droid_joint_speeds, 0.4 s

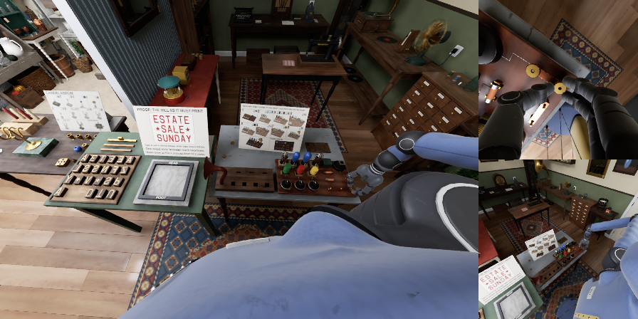R joints 88 110 -122 113 -58 -12 -98, 266 -754 70, -1 0 -100, -99 -14 1, 13, tips 0 -18 176, 15 17 178, -15 17 178. Torso joints 848. Base. Head -20 54. Camera 119 -36 877, 55 -19 -81, -34 -94 -1

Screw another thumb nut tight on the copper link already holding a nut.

[0.19, 0.05, -0.10, -0.02, -0.08, -0.03, 1.81, 1.00, 0.000, 0.003, -0.001, 0.000, 0.000, 0.000, 0.000, -0.003, 0.001, 0.003, 0.000, 0.000, 0.000, 0.00, 0.00]
